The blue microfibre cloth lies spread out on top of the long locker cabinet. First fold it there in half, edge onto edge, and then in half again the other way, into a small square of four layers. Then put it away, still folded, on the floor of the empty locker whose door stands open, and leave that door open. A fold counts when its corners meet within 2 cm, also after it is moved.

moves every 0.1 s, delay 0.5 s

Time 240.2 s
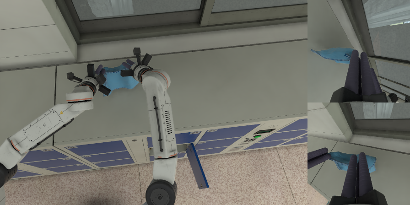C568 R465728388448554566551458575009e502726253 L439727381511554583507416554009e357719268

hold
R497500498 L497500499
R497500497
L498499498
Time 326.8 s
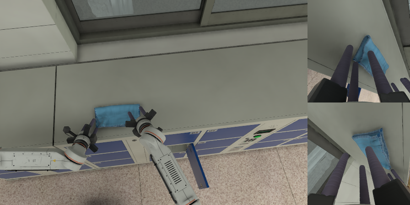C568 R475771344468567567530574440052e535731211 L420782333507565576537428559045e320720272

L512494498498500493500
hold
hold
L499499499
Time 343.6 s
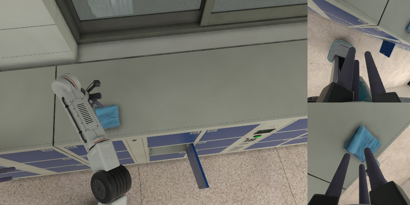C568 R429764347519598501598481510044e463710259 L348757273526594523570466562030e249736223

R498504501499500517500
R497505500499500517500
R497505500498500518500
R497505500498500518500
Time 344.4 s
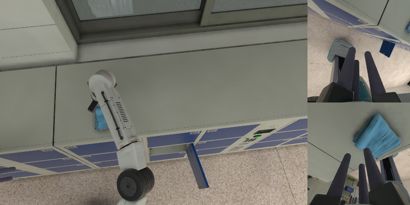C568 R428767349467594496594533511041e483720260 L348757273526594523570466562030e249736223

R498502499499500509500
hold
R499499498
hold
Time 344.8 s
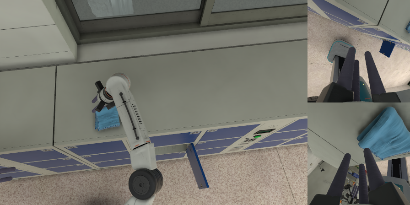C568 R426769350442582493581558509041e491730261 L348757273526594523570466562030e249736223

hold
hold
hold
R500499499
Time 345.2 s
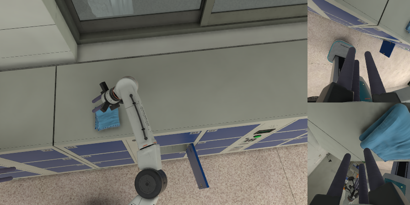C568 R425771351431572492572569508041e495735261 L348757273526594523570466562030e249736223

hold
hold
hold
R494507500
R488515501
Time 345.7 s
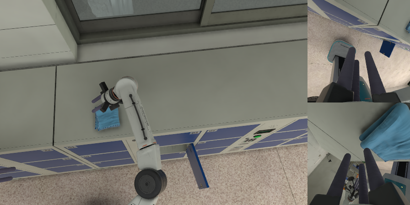C568 R425771351432573492572569508041e494735261 L348757273526594523570466562030e249736223

R489517500
R495514500
R499508503
R500502507
R499499508
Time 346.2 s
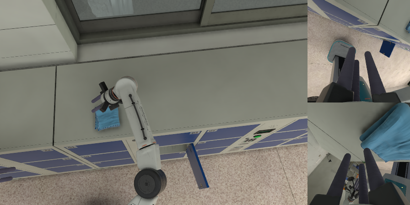C568 R424772351432573492572569508041e494735261 L348757273526594523570466562030e249736223

R498500507
hold
R501499500
hold
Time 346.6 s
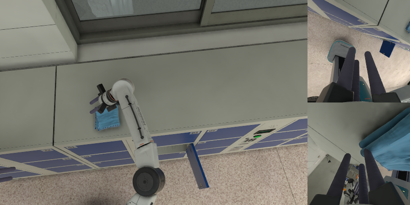C568 R421779352432573492572569508041e492737263 L348757273526594523570466562030e249736223

hold
R501490493
R503483486
R506486475e524495487
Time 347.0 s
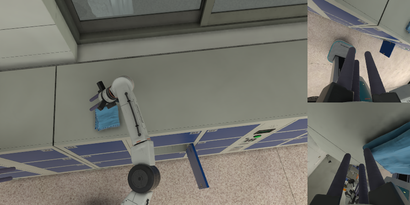C568 R420779356432572492572569508041e488738265 L348757273526594523570466562030e249736223

R508494466
R509499462
R509499458
R510500454
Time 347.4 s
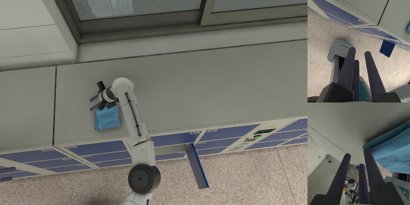C568 R420777355432573492572569508041e489737264 L348757273526594523570466562030e249736223

R511500451e535502469
R511502451 Le501502504
R508509460
R505517471
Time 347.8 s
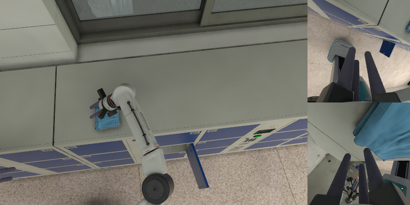C568 R423774342432573492572569508041e503734255 L348757273526594523570466562030e249736223

R502520482
R501518489
R500510494
R500503497
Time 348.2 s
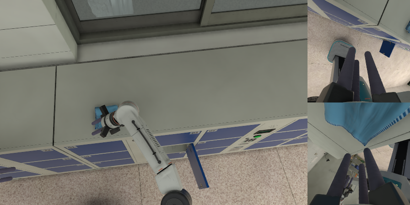C568 R427775321432573493572569508041e519734240 L348757273526594523570466562030e249736223

hold
hold
hold
hold
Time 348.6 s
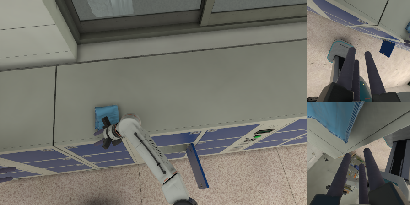C568 R429783313432573492572569508041e525737234 L348757273526594523570466562030e249736223

hold
R499499499
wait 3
R500499504
R499499508
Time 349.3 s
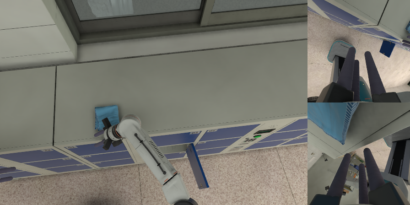C568 R429784312432573492572569508041e525737234 L348757273526594523570466562030e249736223

R498500509
R497500508
R497499507
R497498507
R497499506
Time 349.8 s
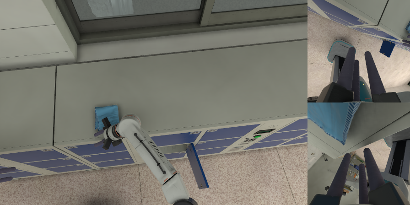C568 R428784313432573492572569508041e525737235 L348757273526594523570466562030e249736223

R497499506
hold
hold
hold
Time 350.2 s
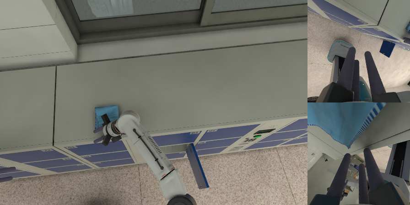C568 R427784317432573492572569508041e522737238 L348757273526594523570466562030e249736223

hold
hold
R501495494
R502488491
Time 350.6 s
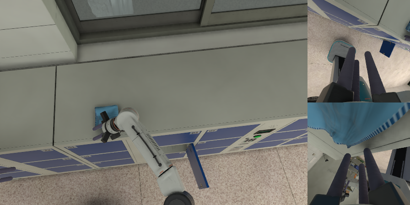C568 R426784320432573492572569508041e520736240 L348757273526594523570466562030e249736223

R504476497e499496499
R505469507500500500511
R504475522500499499500
R504485535500499497521
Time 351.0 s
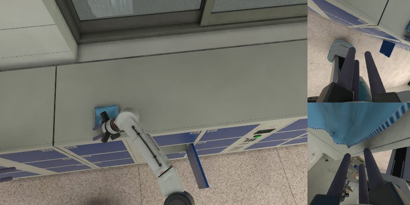C568 R426784320432573492572569508041e520736240 L348757273526594523570466562030e249736223

R504491540500500496500
R504492539501500497506e468498528
R504493531501500497500e472502524
R503496521501500498500
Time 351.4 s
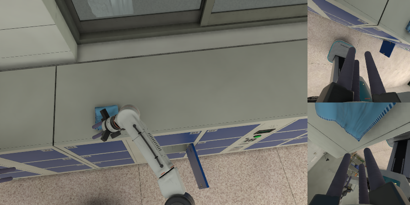C568 R428773321432573492572569508049e520734239 L348757273526594523570466562030e249736223

R502497510501500499500
hold
hold
hold
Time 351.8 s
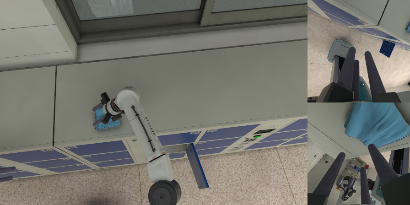C568 R430769338435576491575565509069e507730250 L348757273526594523570466562030e249736224

R501505498500500506494
R501512497499500511487
R503516497498500514500
R503516497498500514500
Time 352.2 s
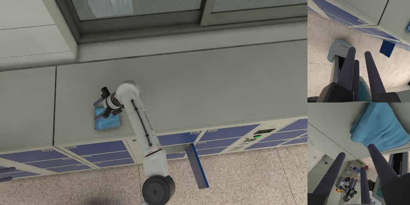C568 R430768342437577491576564509069e502731255 L348757273526594523570466562030e249736223

R502517497499499510500
R500517497499499506500
R498516498
R498514499
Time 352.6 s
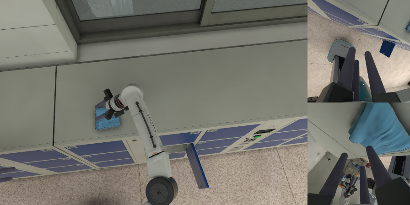C568 R430772342429570491569572509055e505734254 L348757273526594523570466562030e249736223

R499513498
R500512498500500500489
R500509499
R501509499500500499480
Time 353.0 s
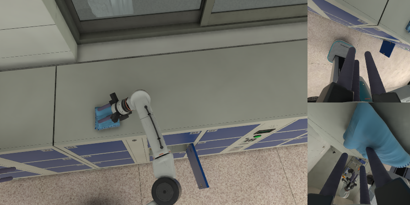C568 R431780341420559489559581508056e509743254 L348757273526594523570466562030e249736223

R501508499
R502507499500500499491
R502508499
R502507499500500499490
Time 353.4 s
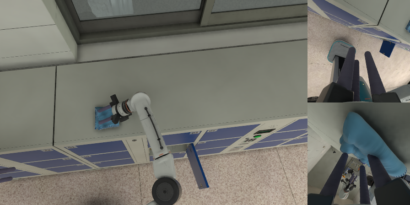C568 R431784341420558489558581508052e510745254 L348757273526594523570466562030e249736223

R503508499
R503508499499500499491
R503509499499500499491
R503509499500500499492
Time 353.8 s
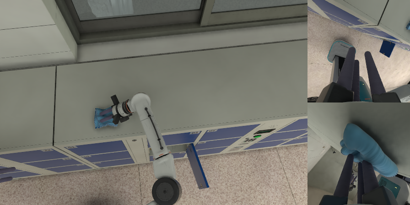C568 R431785341420559489558581508026e510745254 L348757273526594523570466562030e249736223

R504509499500500498492
R503508499500500498493
R503507499
R503505499
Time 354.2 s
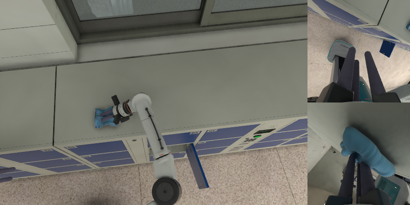C568 R431785341419558489558581508016e510746254 L348757273526594523570466562030e249736223

R503498499499500497500e497500502
R502489499500500496500
R501479499501500496500
R499470498501500496500
R499467497501499495500
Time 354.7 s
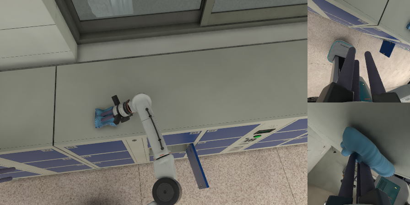C568 R431785341419558490557582508015e510746253 L348757273526594523570466562030e249736224

R499469498500499495500
R499474499500500496500
R499480499
R500489498500500499500
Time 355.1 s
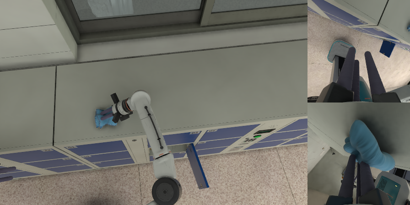C568 R432779342422562490561579508015e510743253 L349757273526594523570466562030e249736224

hold
hold
hold
hold
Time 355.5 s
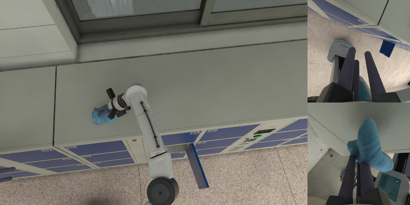C568 R432767341426567490566574509015e506735254 L348757273526594523570466562030e249736223

hold
hold
hold
hold
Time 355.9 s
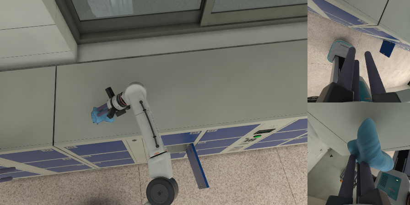C568 R432765341427567490567574508015e505733253 L348757273526594523570466562030e249736223

hold
hold
hold
hold
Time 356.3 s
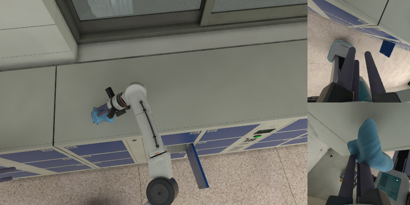C568 R432765341427567490567574508015e505733253 L348757273526594523570466562030e249736223

hold
R500499499
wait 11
R510499492500505499500e514502490
R521499486499511498500
R530497480499514498500
R533497477499516497500
R534498476498518497500
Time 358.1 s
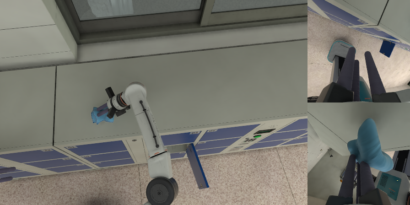C568 R432765341427567490567574508015e505733254 L348757273526594523570466562030e249736223

R533498477498518497500
R534499477498518496500e526505460
R534499477498518496500e523508462
R535498477498518496500e520508462
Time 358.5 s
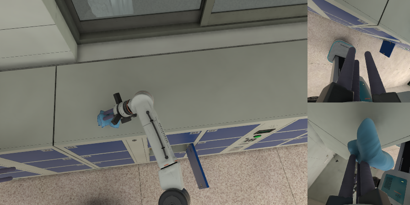C568 R441765335428569501569572496015e516733244 L348757273526594523570466562030e249736223

R535498477497518496500e517510465
R534498477497518497500
R534498477498517496500
R535498476498517496500
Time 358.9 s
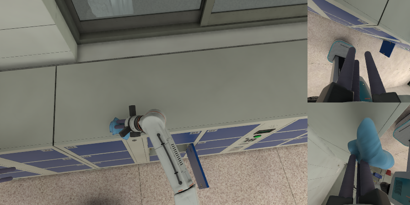C568 R456765325434573519569568475014e530733224 L348757273526594523570466562030e249736223

R535498476498518496500
R535499476497518496500
R536499476497518496500
R536500476498518496500
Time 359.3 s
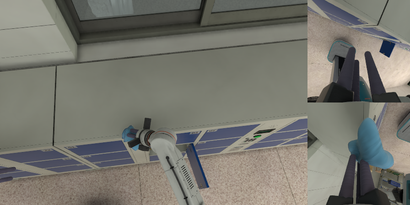C568 R472765315445577533562564454014e539738206 L349757273526594523570466562030e249736223

R537504476498518496500
R537516479498516496500
R536528483498514497500
R530539491499509498500
